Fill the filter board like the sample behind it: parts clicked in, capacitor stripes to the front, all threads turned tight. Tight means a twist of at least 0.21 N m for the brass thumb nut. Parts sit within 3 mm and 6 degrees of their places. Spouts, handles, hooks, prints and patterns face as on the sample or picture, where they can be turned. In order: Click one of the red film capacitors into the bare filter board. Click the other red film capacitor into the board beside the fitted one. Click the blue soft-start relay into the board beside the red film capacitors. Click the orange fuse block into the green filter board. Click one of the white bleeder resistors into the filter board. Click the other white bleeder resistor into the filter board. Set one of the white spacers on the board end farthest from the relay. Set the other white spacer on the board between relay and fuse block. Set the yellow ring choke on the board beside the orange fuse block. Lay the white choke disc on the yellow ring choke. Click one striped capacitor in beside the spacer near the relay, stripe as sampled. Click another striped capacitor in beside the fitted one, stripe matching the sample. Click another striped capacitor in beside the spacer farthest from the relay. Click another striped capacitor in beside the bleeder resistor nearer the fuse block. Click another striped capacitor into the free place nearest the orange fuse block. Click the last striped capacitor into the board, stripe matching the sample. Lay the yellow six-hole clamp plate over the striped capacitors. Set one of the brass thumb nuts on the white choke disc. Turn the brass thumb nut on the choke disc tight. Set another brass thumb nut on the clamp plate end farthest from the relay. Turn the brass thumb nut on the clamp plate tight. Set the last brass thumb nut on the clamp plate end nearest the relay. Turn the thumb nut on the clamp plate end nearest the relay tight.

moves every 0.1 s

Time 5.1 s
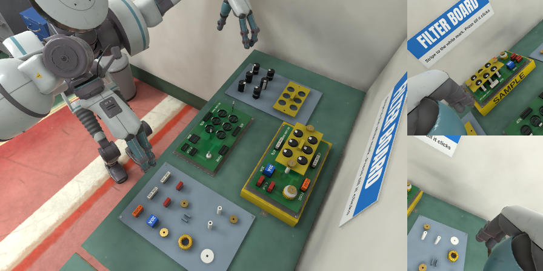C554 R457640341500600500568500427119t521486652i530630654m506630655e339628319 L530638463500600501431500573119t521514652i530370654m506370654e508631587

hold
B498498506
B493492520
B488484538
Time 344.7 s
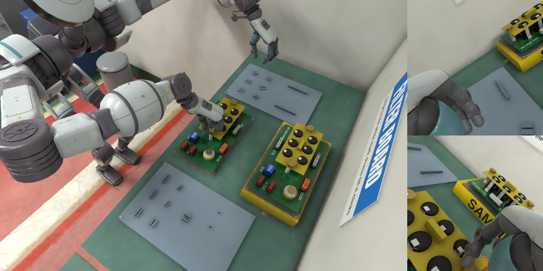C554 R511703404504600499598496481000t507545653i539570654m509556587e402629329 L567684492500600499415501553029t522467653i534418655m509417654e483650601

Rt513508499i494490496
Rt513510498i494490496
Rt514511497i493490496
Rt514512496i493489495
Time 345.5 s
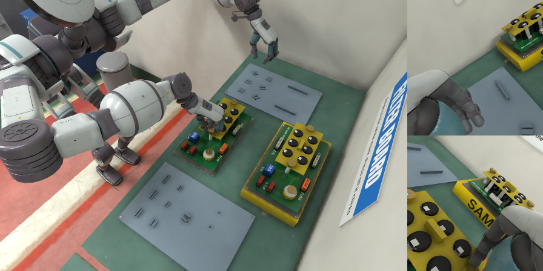C554 R511703404504600499598496481010t520537654i525577655m509556587e402629329 L567684492500600499415501553029t522467653i534418655m509417654e483650601

Rt502498500i499503500
Rt501496500i499505500
Rt498497500i502503500
Rt492500500i508500500
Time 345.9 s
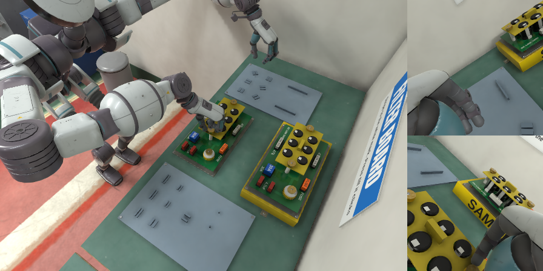C554 R511703404504600499598496481016t521533654i524582655m509556587e402628329 L567684492500600499415501553029t522467653i534418655m509417654e483650601

Rt486505500i514496500
Rt485509500i515492500
Rt490509499i509492499
Rt500511499i501490498
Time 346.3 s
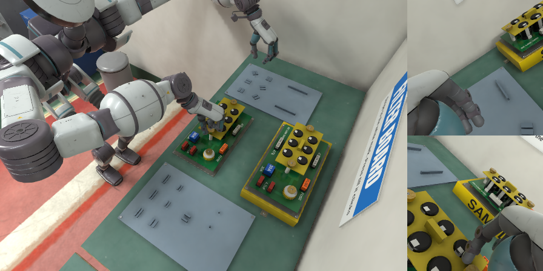C554 R511703404504600499598496481005t505540654i541575655m509556587e402628329 L567684492500600499415501553029t522467653i534418655m509417654e483650601

Rt508513499i494487497
Rt512514498i493486496
Rt513509499i494490497
Ri494490496
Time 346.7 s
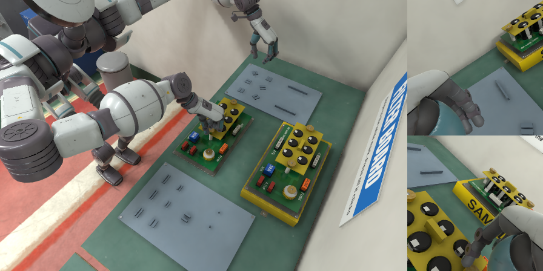C554 R511703404504600499598496481000t507545653i538571655m509556587e402628329 L567684492500600499415501553029t522467653i534418655m509417654e483650601

Rt514508498i494490496
R500501500t514509498i493490496
Rt515511497i493490495
Rt515512496i493489495
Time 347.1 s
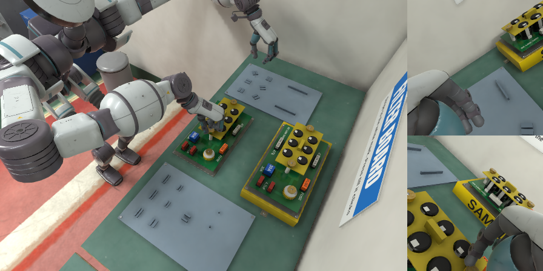C554 R511703404504600499598496481006t511540654i533575655m509556587e402628329 L567684492500600499415501553029t522467653i534418655m509417654e483650601

Rt514514496i494487495
Rt514515495i496486495
Ri498485495
Rt504500500i498501500
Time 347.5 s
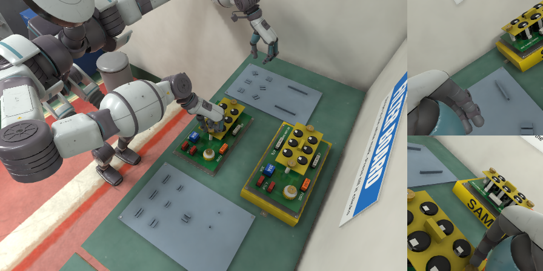C554 R511703404504600499598496481010t520536654i524578655m509556587e402629329 L567684492500600499415501553029t522467653i534418655m509417654e483650601

Rt502497500i499504500
Rt500497500i501504500
Rt495499499i506502499
Rt488502500i512498500
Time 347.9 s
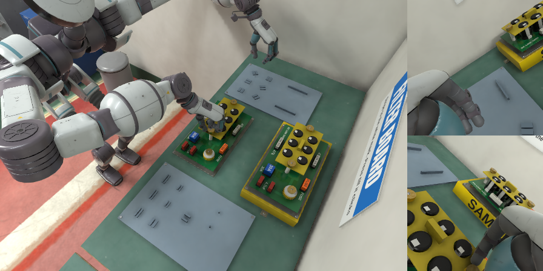C554 R511703404504600499598496481015t520533653i526582655m509556587e402629329 L567684492500600499415501553029t522467653i534418655m509417654e483650601

Rt484507500i515493500
Rt487509500i512492500
Rt496510499i504491499
Rt506512499i496488498
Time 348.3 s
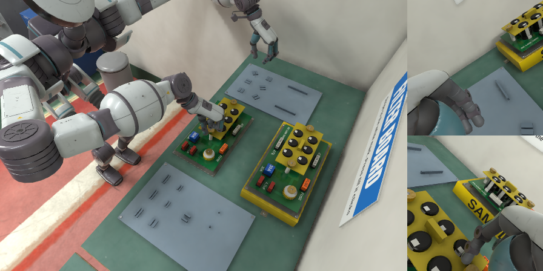C554 R511703404504600499598496481003t504542653i541574655m509556587e402629329 L567684492500600499415501553029t522467653i534418655m509417654e483650601

Rt511514498i492485496
Rt514509500i494489497
Ri494490496
Rt514509499i494490496
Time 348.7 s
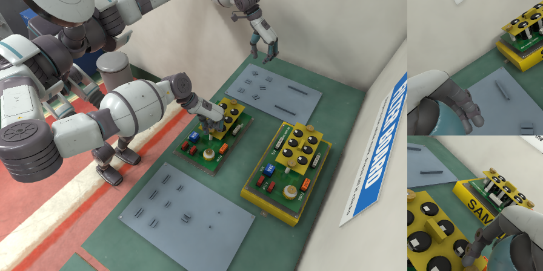C554 R511703404504600499598496481001t508543654i538572655m509556587e402629329 L567684492500600499415501553029t522467653i534418655m509417654e483650601

Rt513510497i493489495
Rt513511496i493488495
Rt513512496i493488495
Rt512514496i494487495
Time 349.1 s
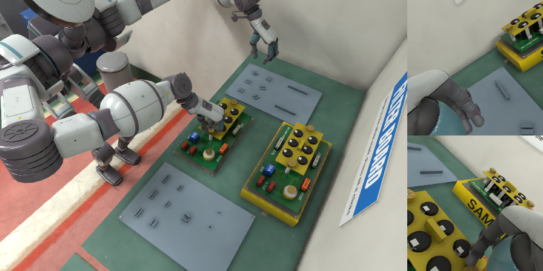C554 R511703404504600499598496481007t515538654i531576655m509556587e402629329 L567684492500600499415501553029t522467653i534418655m509417654e483650601

Rt512515495i496486495
Ri498486495
Rt503500499i497501499
Rt501497499i498504499
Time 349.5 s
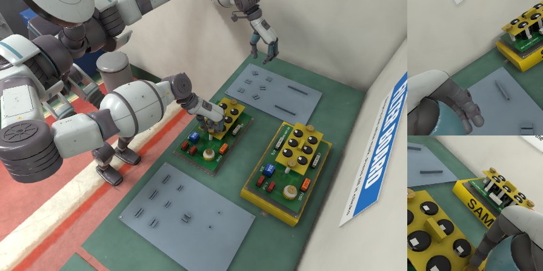C554 R511703404504600499598496481010t521537654i524578655m509556587e402629329 L567684492500600499415501553029t522467653i534418655m509417654e483650601

Rt501496500i500505500
Rt497497500i503503500
Rt491500500i510500500
Rt485505500i515495500
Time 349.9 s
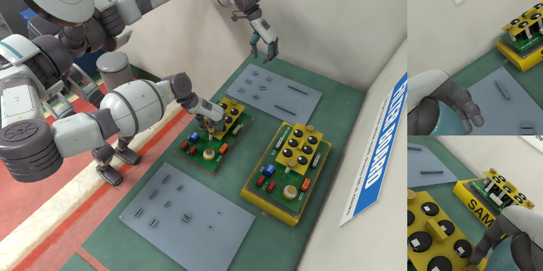C554 R511703404504600499598496481016t518533653i528582655m509556587e402629329 L567684492500600499415501553029t522467653i534418655m509417654e483650601

Rt485509500i514492500
Rt491510500i507491500
Rt502512499i499489498
Rt510514498i494486496
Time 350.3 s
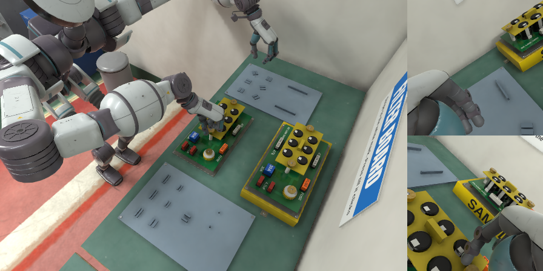C554 R511703404504600499598496481000t505544653i540572654m509556587e402629329 L567684492500600499415501553029t522467653i534418655m509417654e483650601

Rt512513498i493486496
Rt513508499i494490497
Rt513508499i494490496
Rt514508498i494490495
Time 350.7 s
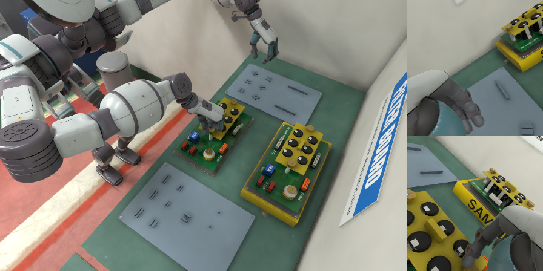C554 R511703404504600499598496481000t508543653i537571655m509556587e402629329 L567684492500600499415501553029t522467653i534418655m509417654e483650601

Rt514510497i493490495
Rt515511496i493490495
Rt515512496i493489495
Rt514514496i494487496
